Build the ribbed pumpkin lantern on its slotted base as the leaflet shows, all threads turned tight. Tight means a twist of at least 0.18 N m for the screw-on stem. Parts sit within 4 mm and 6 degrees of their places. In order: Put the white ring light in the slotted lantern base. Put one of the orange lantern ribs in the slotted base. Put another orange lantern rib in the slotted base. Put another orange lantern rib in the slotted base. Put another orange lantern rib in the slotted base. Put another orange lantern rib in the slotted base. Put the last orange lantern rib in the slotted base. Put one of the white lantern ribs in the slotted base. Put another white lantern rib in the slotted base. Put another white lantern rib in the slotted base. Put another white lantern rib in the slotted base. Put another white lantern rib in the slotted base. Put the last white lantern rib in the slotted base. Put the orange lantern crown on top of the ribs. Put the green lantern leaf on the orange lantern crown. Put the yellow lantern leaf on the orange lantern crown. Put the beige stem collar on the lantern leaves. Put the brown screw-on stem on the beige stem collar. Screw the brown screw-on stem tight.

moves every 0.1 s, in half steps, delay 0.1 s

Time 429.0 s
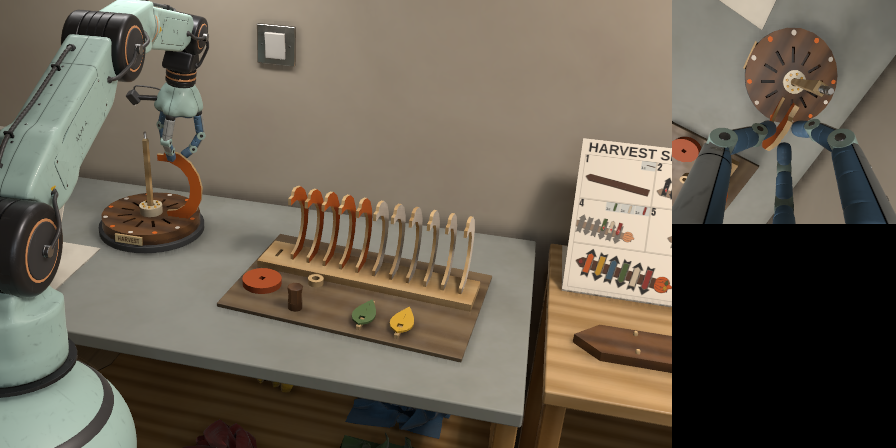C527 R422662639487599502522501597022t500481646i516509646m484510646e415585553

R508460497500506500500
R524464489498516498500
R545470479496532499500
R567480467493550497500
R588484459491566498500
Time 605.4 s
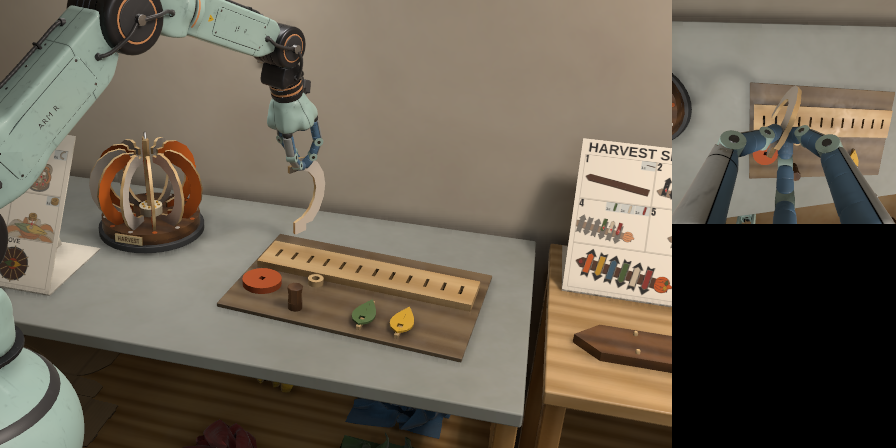C527 R485656615517596520569503428000t500489646i504505646m495505644e424569537

R403492555504528501500
R403494555504526501500
R402494553502526502500
R402494551502524500500
R399496548500522500500
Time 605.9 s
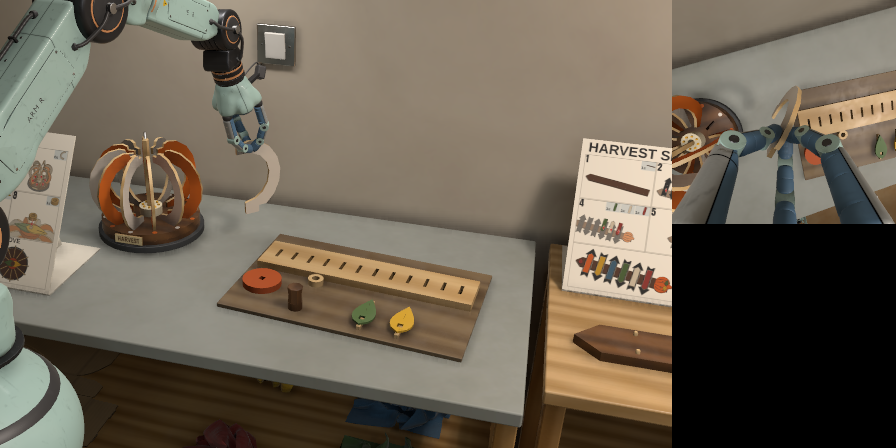C527 R459654630522596518549506413000t500489646i504505646m495505644e410567543

R398496544500520500500
R400496539498518500500
R400500533496514501500
R411506525494510501500
R423508521494508499500
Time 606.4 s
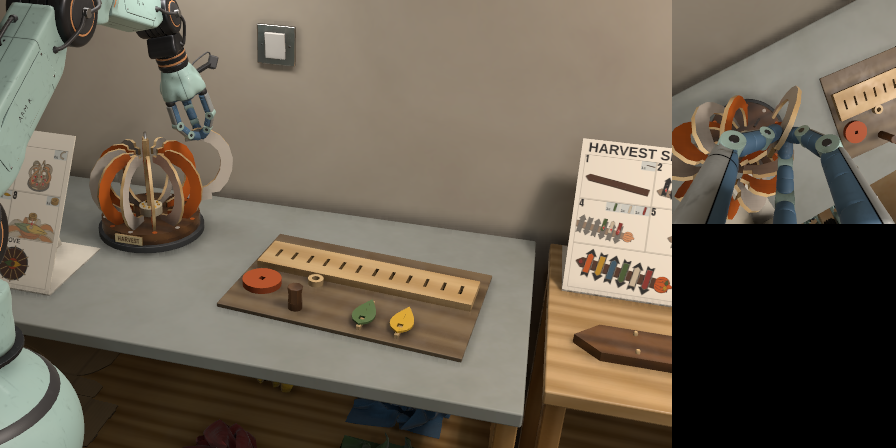C527 R431653642525596513533504406000t500489646i504505646m495505644e397572551

R446514514494504499500
R469520506
R488516502
R498510500
R500508500
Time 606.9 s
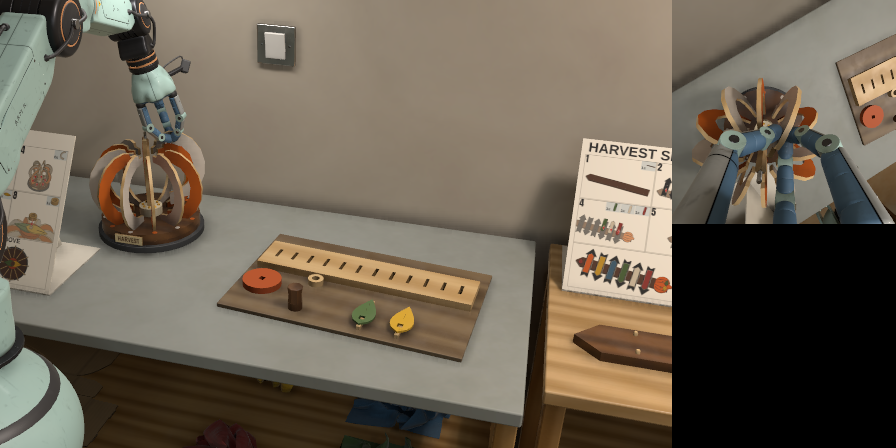C527 R418657645526596508529500404000t500489646i504505646m495505644e392577555

R500506500
R500504500
R500502500500502500500
hold
R500500500
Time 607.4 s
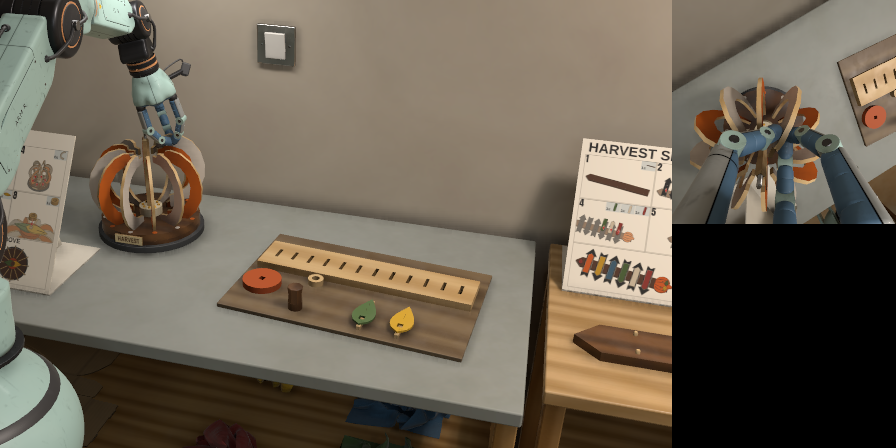C527 R419658645526596508529500404000t500489646i504505646m495505644e392578556

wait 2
R498504498
R497508496
R497508496
R500506498
hold
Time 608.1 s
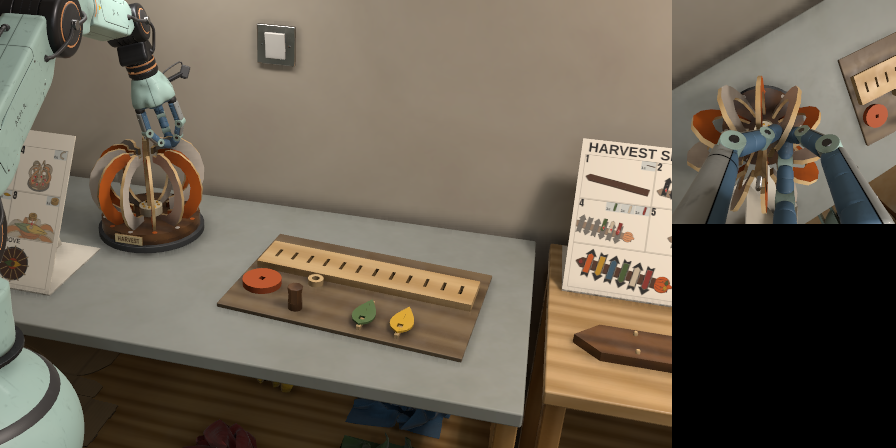C527 R418660644526596508528500404000t500489646i504505646m495505644e391577555

hold
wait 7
R500500500502500500500
R500500498
hold
hold
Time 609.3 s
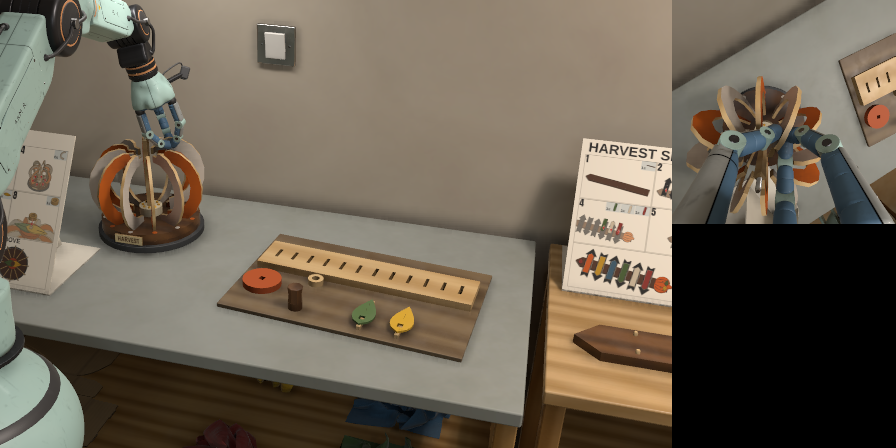C527 R418660644526596509528501404000t500489646i504505646m495505644e391577555

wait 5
R500508500
R500516500
R500512500
R500504500
hold
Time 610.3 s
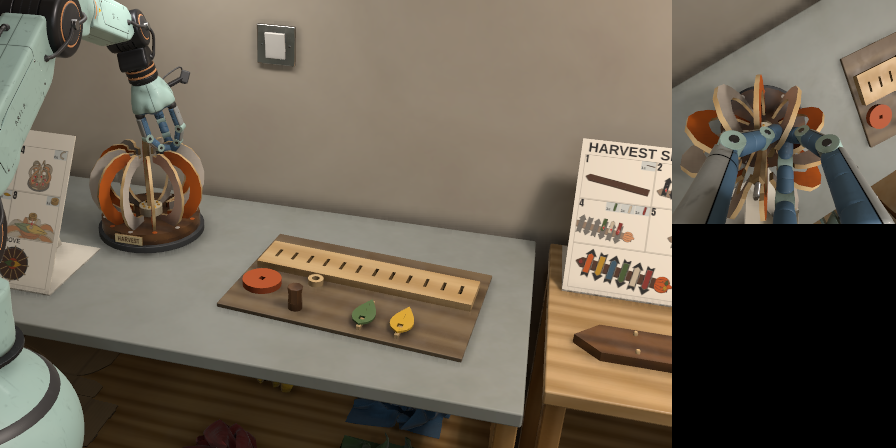C527 R418662644526596509528501404000t500489646i504505646m495505644e391577555

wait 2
R504504501498500502500
R509510502499500506500
R509512504499500506500
R509508502499500504500
R504506501498500502500
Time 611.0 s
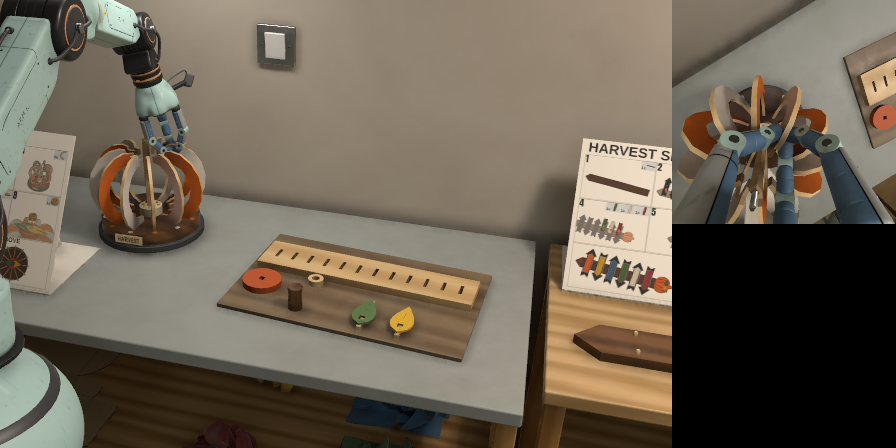C527 R419664644523597508528501404000t500489646i504505646m495505644e393579556

R502508500
hold
hold
hold
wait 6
Rt500529480m532480468
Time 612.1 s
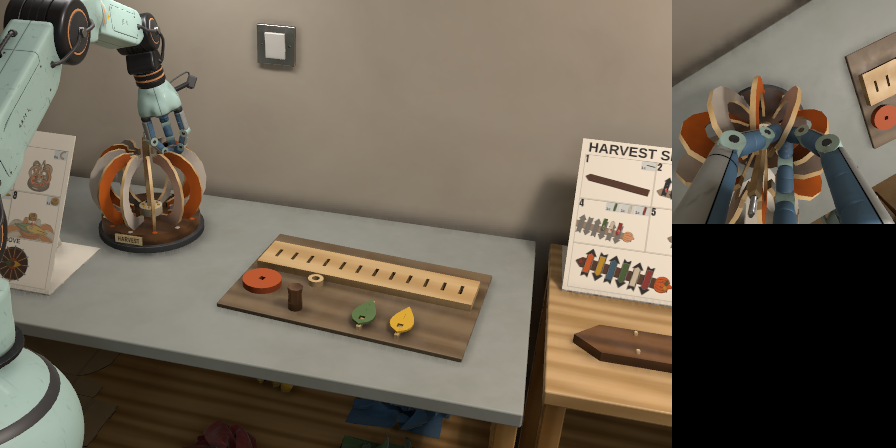C527 R420664645522597507528501404000t500489646i505505646m495505644e394580557

hold
hold
hold
Rm531480467
hold
hold
hold
R500506498m532480467
hold
hold
R500508498
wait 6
Rm531480466
hold
hold
hold
hold
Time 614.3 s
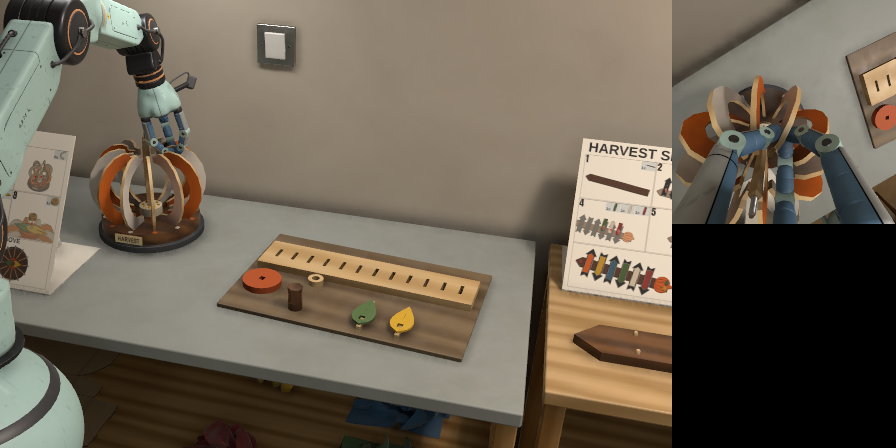C527 R419665645522597507528501404000t500489646i505504646m495504644e394580557

hold
hold
Rt500529481
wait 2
Rt500528482i469480468m530480468
Rt500514492i483489487m517489487
Rt500499500i500500501m500501500
Rt500498500i502501500m498501500
Rt500497500i503502500m496503500
Rt500494499i508505499m491505501
Rt500494499m487507503
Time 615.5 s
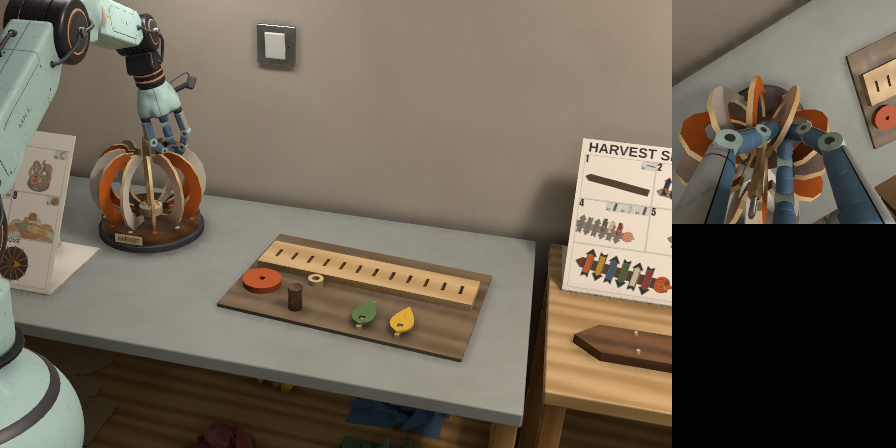C527 R420665645522597507528501404006t500484647i509506647m495504643e393580557

Rt500494499i506503500m485509504
Rt500497500m483510505
Ri502501500m482511506
Rt500500501m482512507
Rt500501500i501500500m483512506
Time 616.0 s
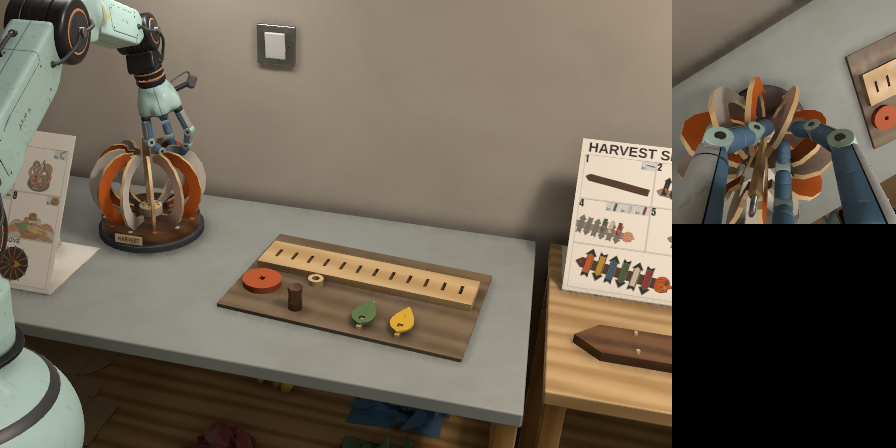C527 R420664645522597507528501404020t500478646i516509646m487506643e394580557

Rt500503500m483512506
Rm483513506
Rm484514506
Rm484515506
Rm484515506
Rm484516506
R499502496m484517506
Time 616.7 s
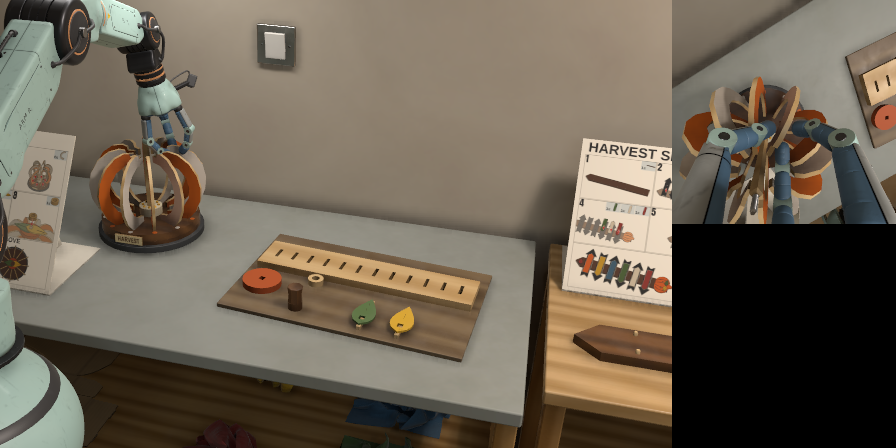C527 R420664645521597507528501404021t500481646i516509646m484506645e394580557

R499486496m484517506
R499474494
R499472494
R499482496m494510501
Rm499507500
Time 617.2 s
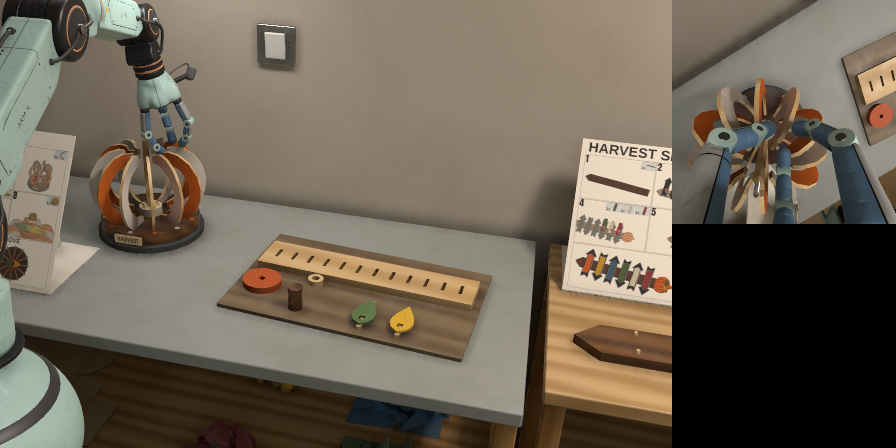C527 R419659645522597507528501404031t500481646i516509646m472516651e393579556

Rm506497498
R500500500m511489496
Rm511489496
Rm508492497
hold
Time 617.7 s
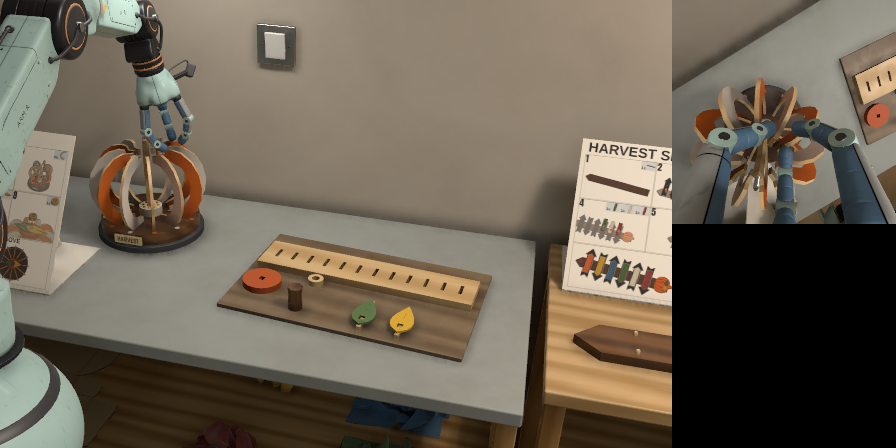C527 R420658644522597507528501404026t500481646i516509646m479514648e393578556

Rm503497499
hold
R502498498t500492500i507504500m494503500
R507486493500498500500t500480500i518510500m483510500
R513478485498498502500t500471500i526515500m474515500
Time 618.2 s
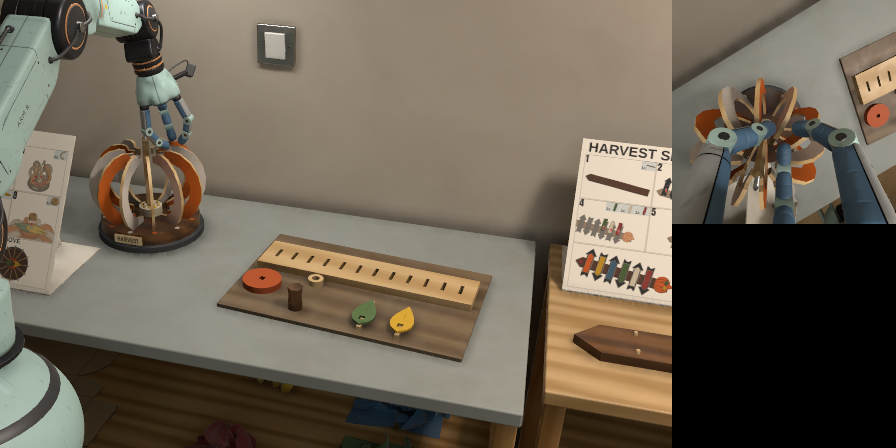C527 R420658644522597507528501404025t500479646i517510646m482510646e393578555

R527484470496496503500m479512500
R541494458497492505500
R553506445495492507500i505503500
R559514436495492507500
R564526429495494507500
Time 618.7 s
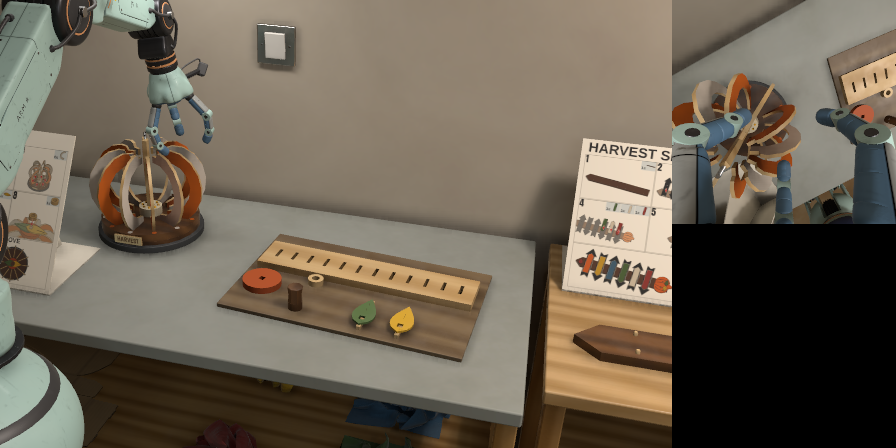C527 R428656635518598506533500406083t500450646i543524646m457525647e398570550

R565534427495494507500
R567540424496494509500
R567542424496494509500
R565544427497494507500
R565546427497496507500
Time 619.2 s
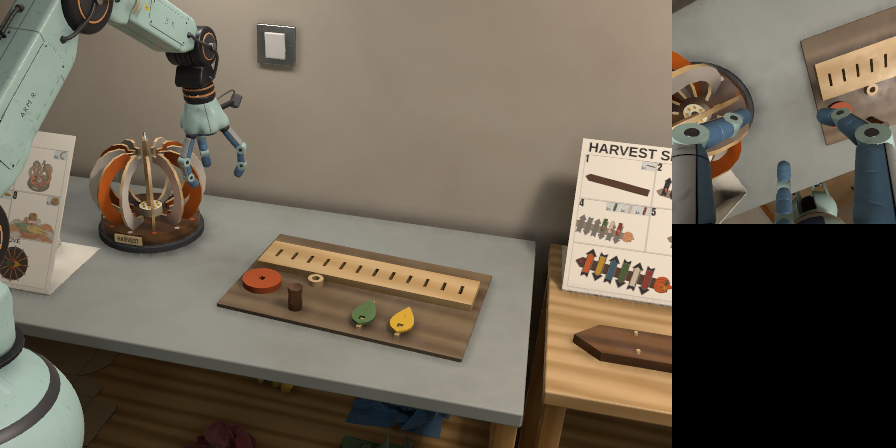C527 R446665615510599503539499408084t500450646i543525647m457525646e408564541

R563550425497496507500
R563554425495494507500
R560554430495494507500
R556556432497496507500
R546558442499496504500
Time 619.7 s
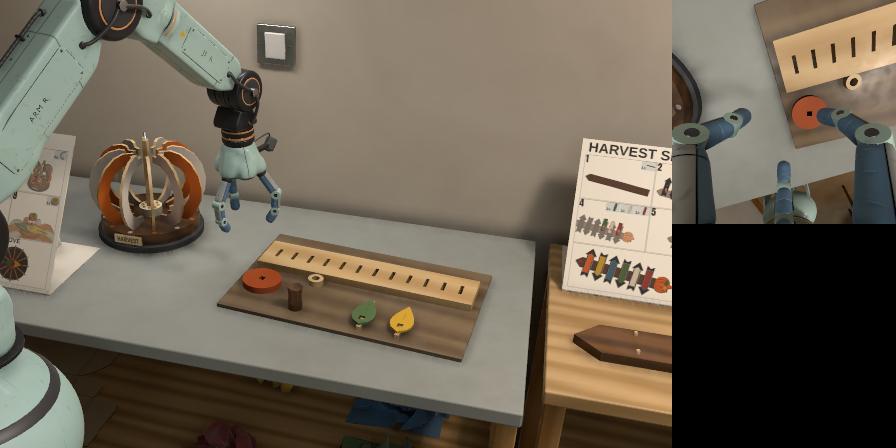C527 R463678595503600501544500410084t500450646i543525647m457525646e419565536

R535554457498496502500
R520544476498498502500
R509532492
R502520500
R500508500
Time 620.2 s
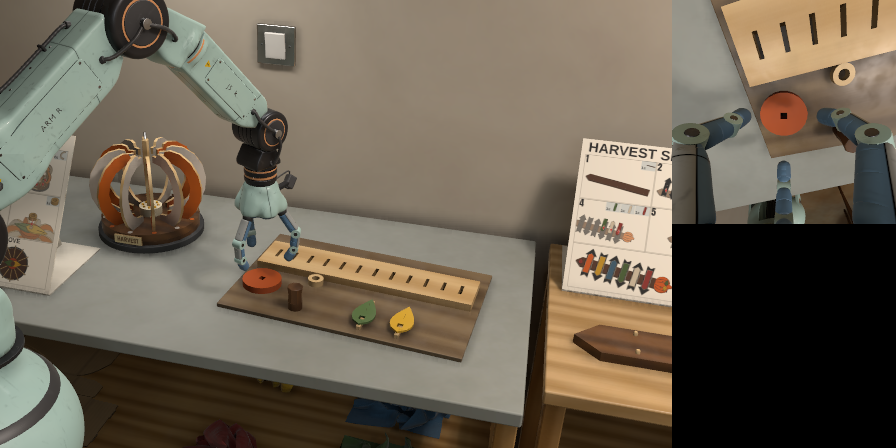C527 R470692585500600500546500411084t500450646i543525647m457525646e427571536

R498504500
R498504500
hold
R500502500
hold
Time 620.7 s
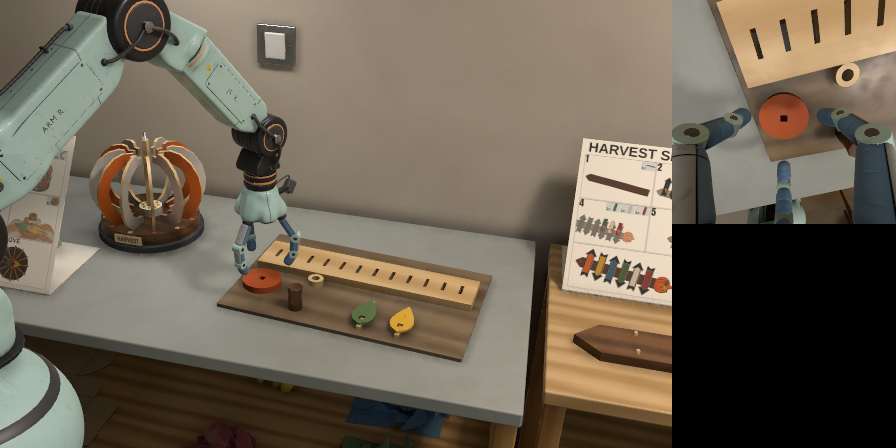C527 R470693585500600500546500411084t500450646i543525647m457525646e428571536

hold
R500500500500498500500
R500508500500486500500
R500516500500474500500
R500520500500468500500
R500522502500470500500
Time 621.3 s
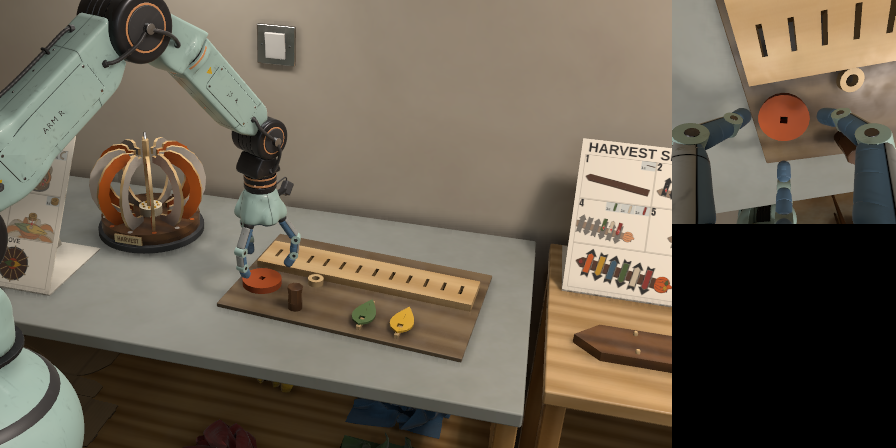C527 R470695585500600500554500416084t500450646i543525647m457525646e428572537

R502528502500480500500
R500532500500488500500
R500530498
R500524498
R500514500
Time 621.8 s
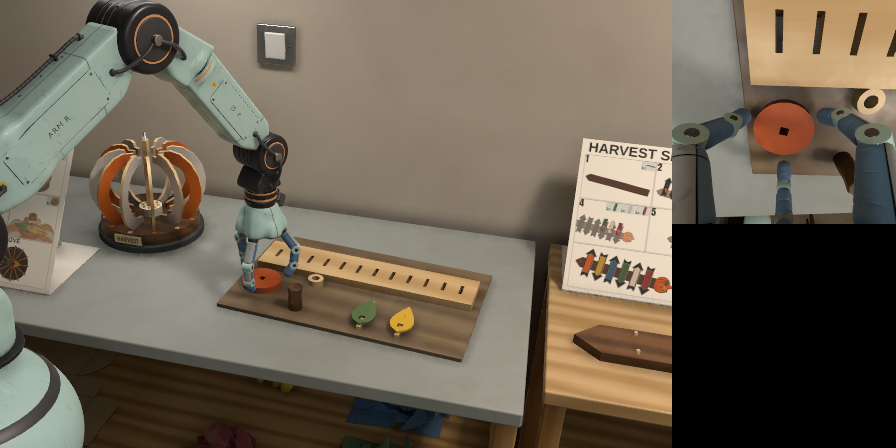C527 R470702585500600500568500427084t500450646i543525647m457525646e430577539

hold
hold
hold
Rt500505500i496498500m504498500
R500502500
Rt500505500i496498500m504498500
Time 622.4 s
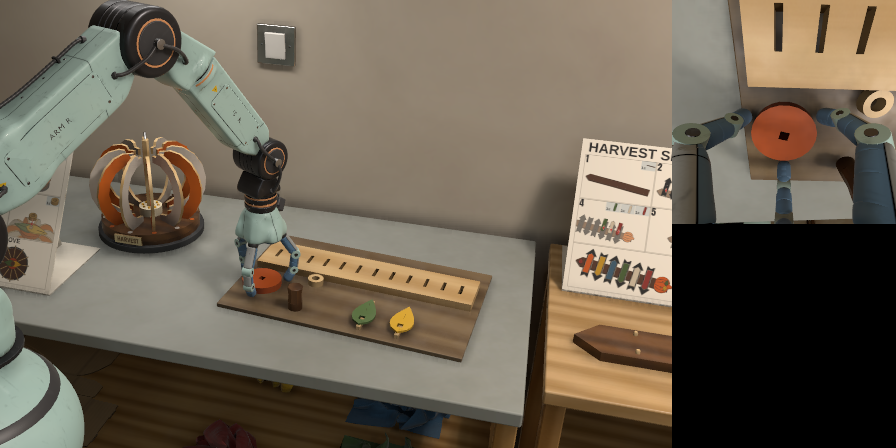C527 R470704585500600500568500426080t500453646i542524647m458524646e431578540

Rt500505500i496498500m504498500
Rt500505500i496498500m504497500
Rt500505500i496497500m504497500
R500492500t500502500i497498500m503498500
R500484500t500508499i489493498m511494498
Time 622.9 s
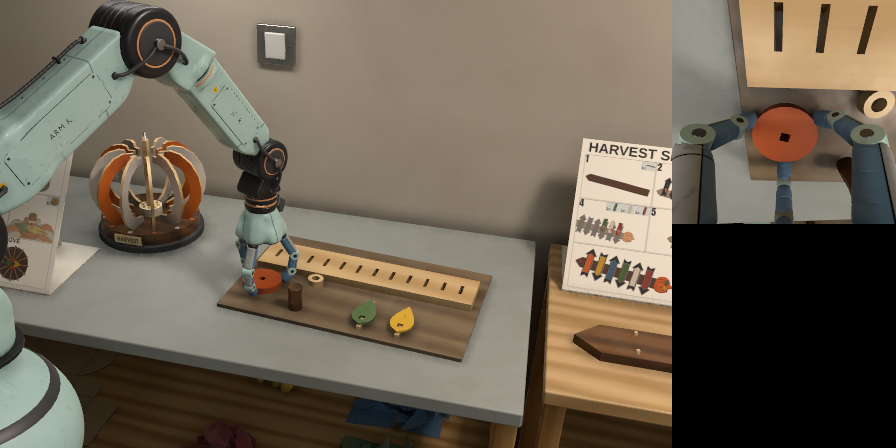C527 R470704585500600500568500426071t500457647i538523647m462522647e431578540

R500478500t500514497i482489495m518490495
R500476500t500517496i479488494m521488494
R500484500m520489494
hold
hold
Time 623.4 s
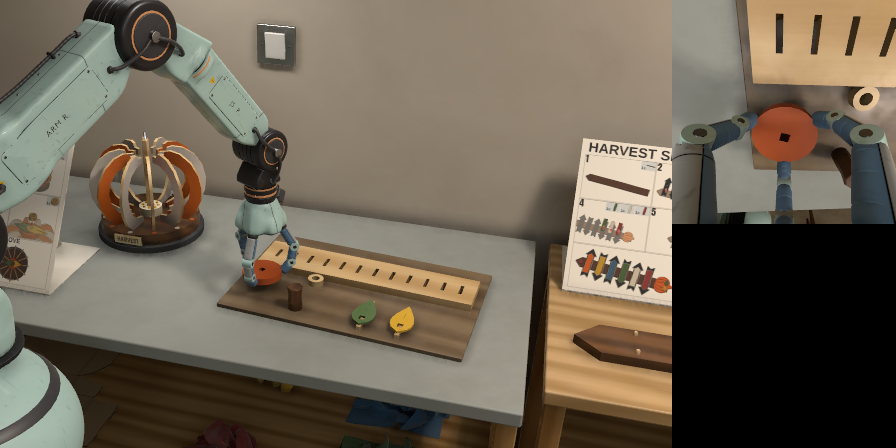C527 R470699585500600500568500426069t500458647i537522646m463521646e429575538

R495482505
R488462510500498500500
R470444524500494500500
R453436540500492500500
R442432550500490500500
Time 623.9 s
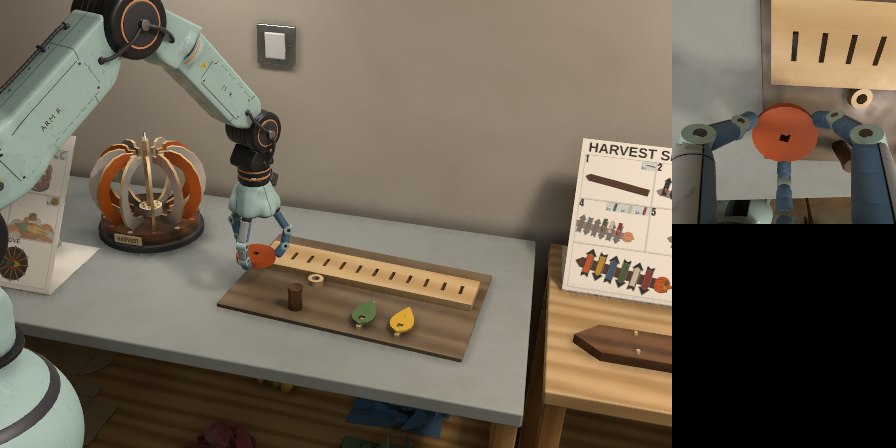C527 R466690589500600500570500428069t500459647i537522646m463521646e426571537

R439436552500490502500
R437436555500490502500
R435436555500490502500
R433438555500490500500
R433440555500490500500
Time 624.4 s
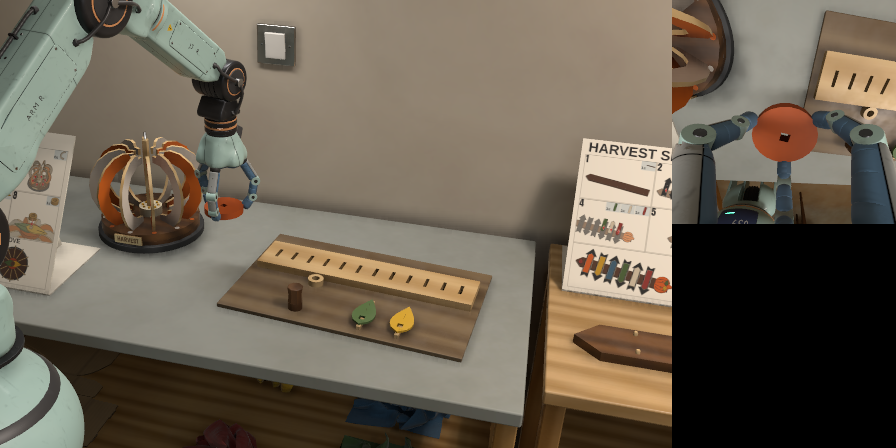C527 R449673603499600501576501435069t500459647i537522646m463521646e414564538

R433440555500490502500
R435442557500490502500
R435446557500490502500
R434448557500490500500
R432450558500490500500
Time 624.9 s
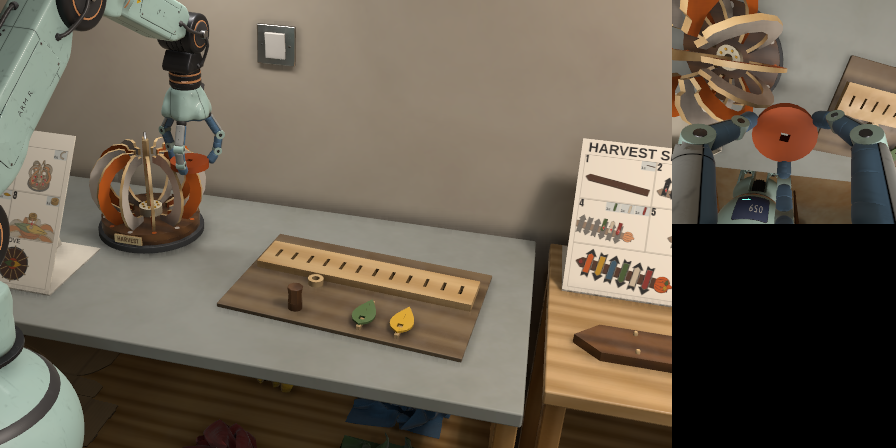C527 R431657619499600500582501443069t500459647i537522646m463521646e405563541

R432454560500490500500
R430458562500492500500
R434468559500492500500
R441480552500492500500
R449490544500494500500
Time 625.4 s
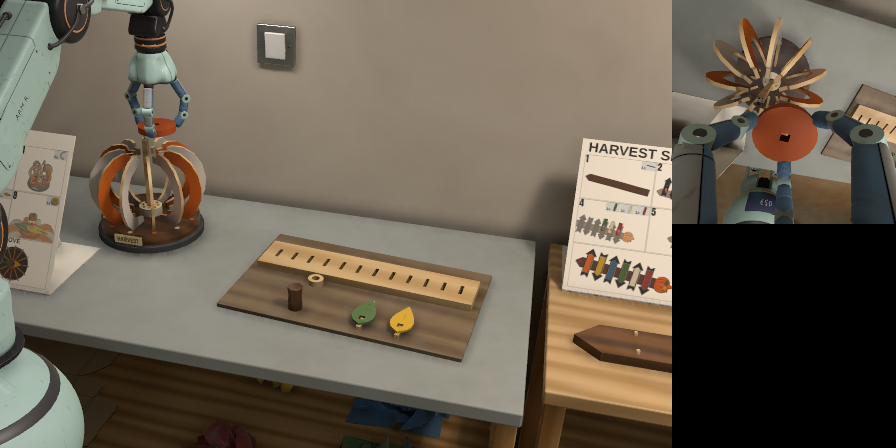C527 R412646635500600500587500450069t500459647i537522646m463521646e397570550

R465502531
R481510518500498500500
R493510507
R498508502
R500506500
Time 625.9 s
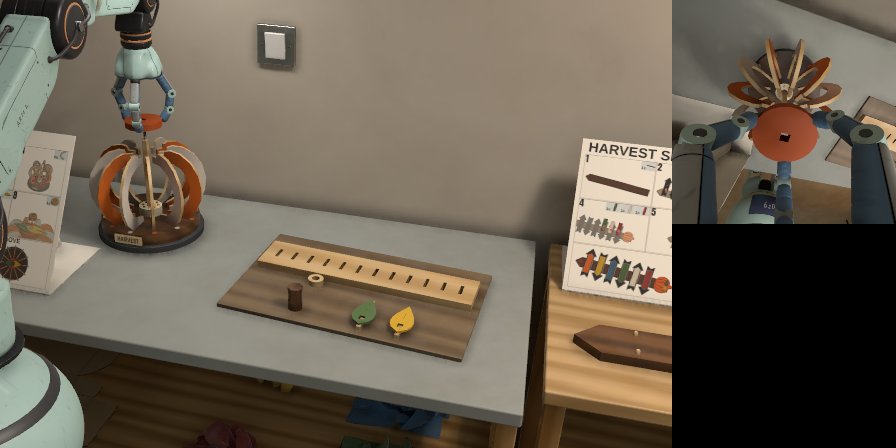C527 R406647641500600499588500452069t500459647i537522646m463521646e393578556

R500506500
hold
R502502500
hold
hold
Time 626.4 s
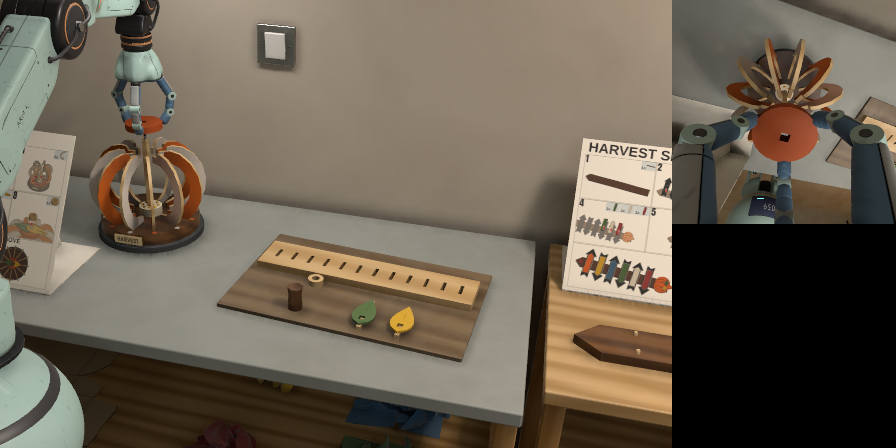C527 R406648641500600500588500452069t500459647i537522646m463521646e393578556

hold
R500512502502500502500
R500524502
R500528502
R500526502
R500524500
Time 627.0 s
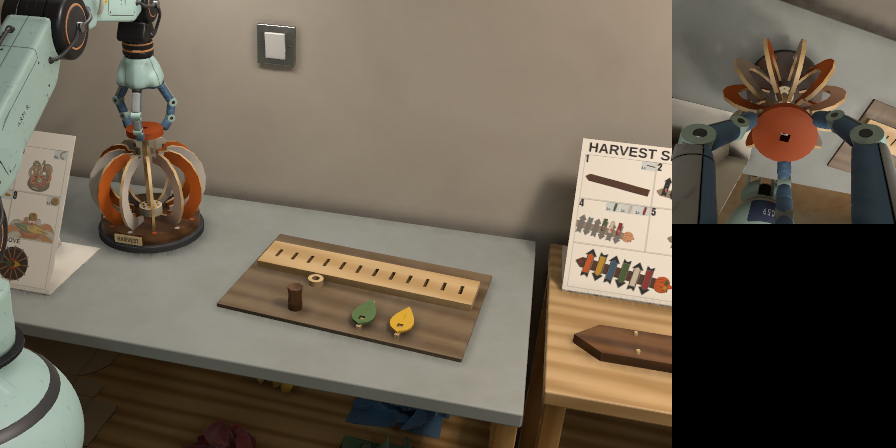C527 R406652642499600501588501452069t500459647i537522646m463521646e393578556

R500520500
R500518500i481487495m519488495
R500518500
R500518500
R500518500
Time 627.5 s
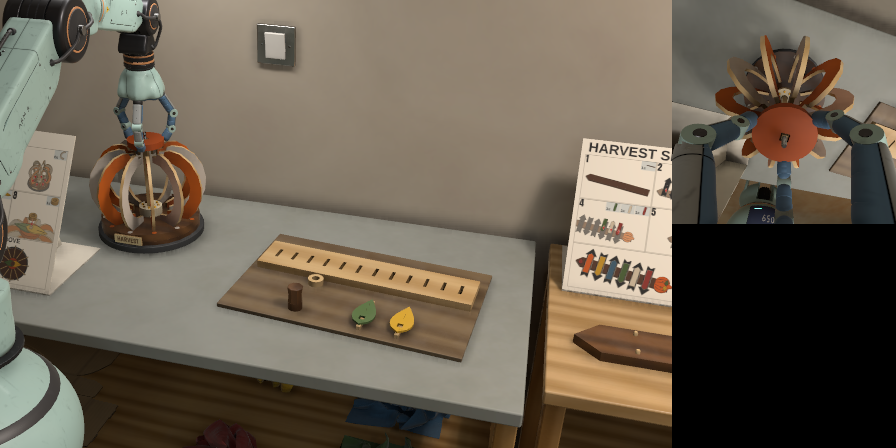C527 R406658642499600501588501452069t500458647i537521646m463521646e394579556

R500516500
R500514500
hold
hold
R500500500
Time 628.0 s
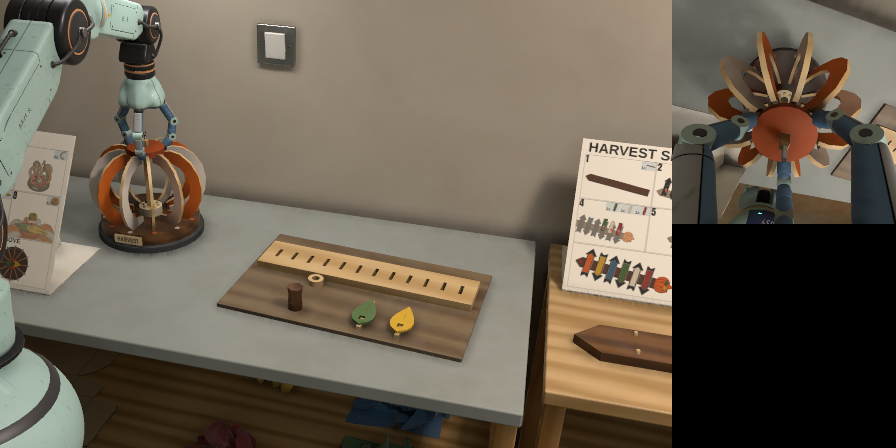C527 R406662642499600501588501452069t500458647i537521646m464521646e394580557

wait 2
Rt500508498i490494498m510494498
Rt500501500i499500500m500500501
Rt500498500i502501500m498501500
Rt500496500i503502500m497502500
Rt500494500i504502500m496503500
Ri504502500m496502500
Ri502501500
Rm499500500
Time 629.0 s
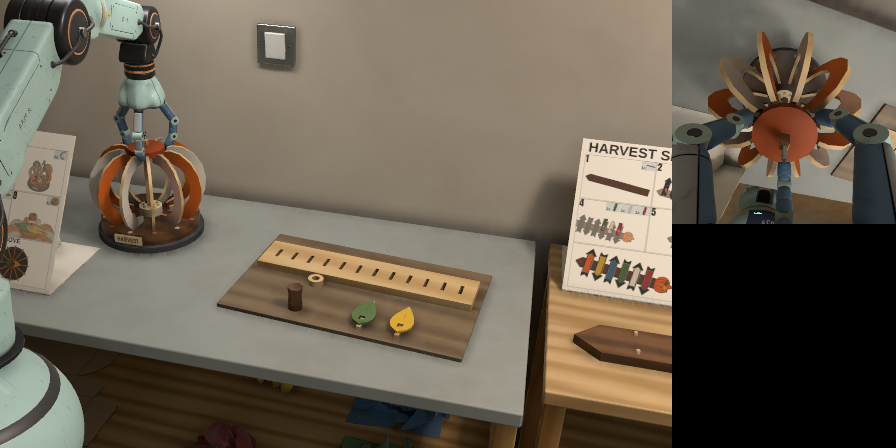C527 R406662642499600501588501452080t500452647i542524647m459524647e394580557

hold
hold
R500490500
R500480500
R500478500
R500482500
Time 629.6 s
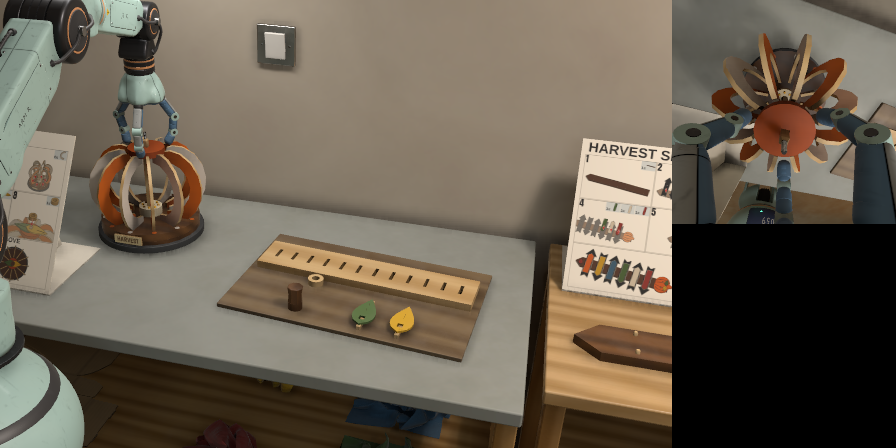C527 R406659642499600501588501452082t500451647i543524647m458524647e394580557

hold
R500498500
hold
hold
R506488491500496500500t500505500i496498500m504498500
R512480479500488500500
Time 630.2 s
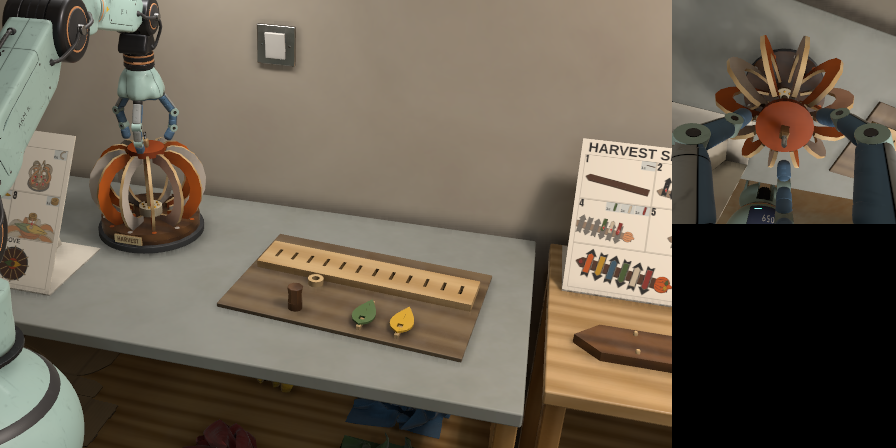C527 R406657641499600501588501453082t500451647i542524647m458524647e394579556

R522482465500478500500t500505500i496498500m504498500
R530492456500472500500t500505500i496498500m504497500
R541498446500466500500t500505500i496498500m504497500
R553504435500460500500i496498500m504498500
R565512427500456500500t500504499i495497499m505497499
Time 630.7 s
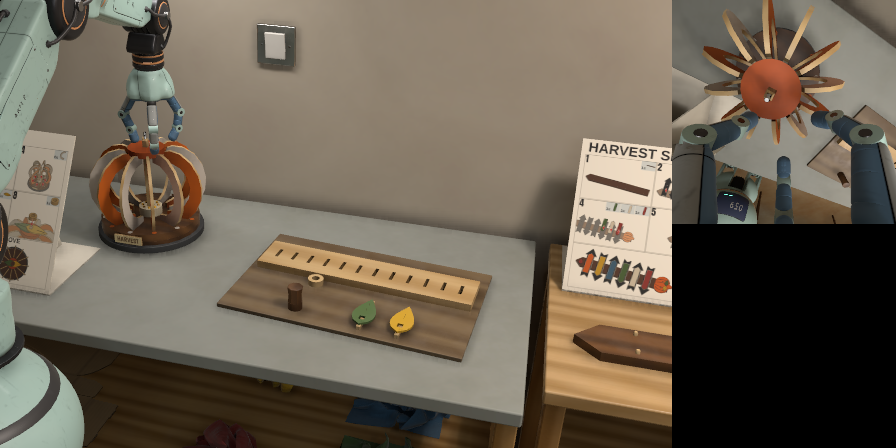C527 R414654630499600501597501476067t500459647i537521647m464520647e396569549

R573516425500456500500t500501500i498499500m502499500
R580518428500458500500
R583520431500460500500
R585524433500462498500
R585524435500464498500
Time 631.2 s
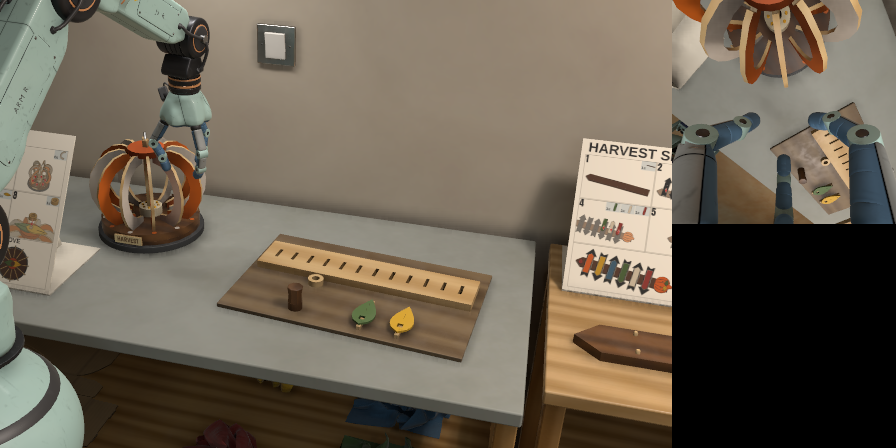C527 R435659610498600501599502516062t500461647i534520647m466519647e405559537

R587526435500464498500
R588526437500464498500
R586526439498466498500
R586526439498466498500
R586528439500466498500
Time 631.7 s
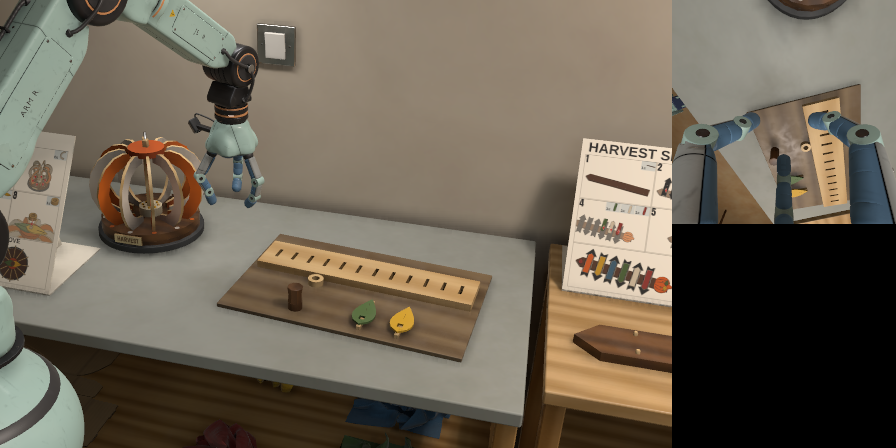C527 R459666592498600501588501547062t500461647i534520647m466519647e415558531

R587528441500468498500
R587528441500468498500
R588528441500466498500
R588528441500468498500
R588530441500468498500
